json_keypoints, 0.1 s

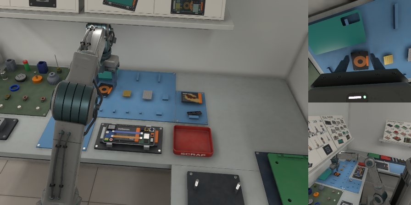R 571 -130 28, 0 0 -100, -34 -94 0, 65. Base. Camera -253 -221 666, 73 -9 -67, -10 -99 3
{"arm": {"points": [570.4, -129.6, 147.6, 585.0, -90.2, 27.5, 556.2, -170.0, 27.8]}, "base": [0.0, 0.0, 0.000]}

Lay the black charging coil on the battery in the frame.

{"arm": {"points": [570.5, -129.6, 141.5, 585.0, -90.2, 21.4, 556.2, -170.0, 21.7]}, "base": [0.1, 0.0, 0.000]}
